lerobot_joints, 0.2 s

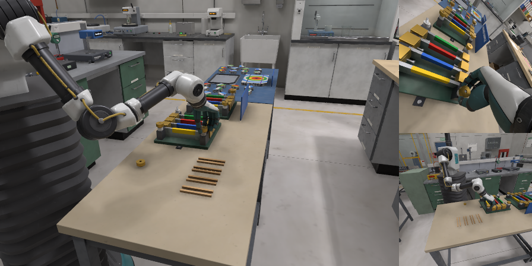R joints 15 26 93 35 -72 -14, 513 -355 930, 0 0 -100, 96 27 0, 24, tips 15 27 124, 21 67 126, 4 67 126, -12 61 122, -28 63 109. Torso joints 459. Base. Camera -176 -1062 1381, 62 66 -43, 72 -69 -1
{"j1.pos": 14.8, "j2.pos": 26.0, "j3.pos": 92.9, "j4.pos": 35.0, "j5.pos": -71.7, "j6.pos": -14.2, "grip.pos": 25, "thumb_x.pos": 15.1, "thumb_y.pos": 27.5, "thumb_z.pos": 124.5, "index_x.pos": 21.2, "index_y.pos": 66.6, "index_z.pos": 126.0, "middle_x.pos": 3.8, "middle_y.pos": 66.6, "middle_z.pos": 125.7, "ring_x.pos": -12.4, "ring_y.pos": 60.6, "ring_z.pos": 122.0, "little_x.pos": -27.8, "little_y.pos": 62.9, "little_z.pos": 109.3, "t1.pos": 459.0, "forward.pos": 0.0, "left.pos": 0.0, "turn_left.pos": 0.0}

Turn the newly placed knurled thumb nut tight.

{"j1.pos": 14.8, "j2.pos": 26.0, "j3.pos": 92.9, "j4.pos": 34.7, "j5.pos": -71.6, "j6.pos": -13.8, "grip.pos": 8, "thumb_x.pos": 18.0, "thumb_y.pos": 53.6, "thumb_z.pos": 115.0, "index_x.pos": 20.4, "index_y.pos": 48.4, "index_z.pos": 120.1, "middle_x.pos": 3.9, "middle_y.pos": 59.5, "middle_z.pos": 122.9, "ring_x.pos": -12.4, "ring_y.pos": 58.7, "ring_z.pos": 121.9, "little_x.pos": -27.9, "little_y.pos": 61.5, "little_z.pos": 109.4, "t1.pos": 459.0, "forward.pos": 0.1, "left.pos": 0.1, "turn_left.pos": 0.0}
